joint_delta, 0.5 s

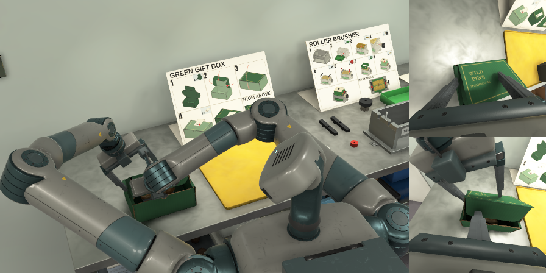R joints 108 -18 -97 92 -117 88 107, 562 273 969, 70 8 -71, 11 -99 0, 0. L joints -45 131 39 102 -52 49 39, 639 283 969, 23 -38 -90, 11 -91 41, 119. Torso joints 583. Base. Camera -633 371 1947, 81 -19 -56, -26 -96 -5

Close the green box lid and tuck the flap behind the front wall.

R492494493519492508524503 L514577457514450499562501 B500500500
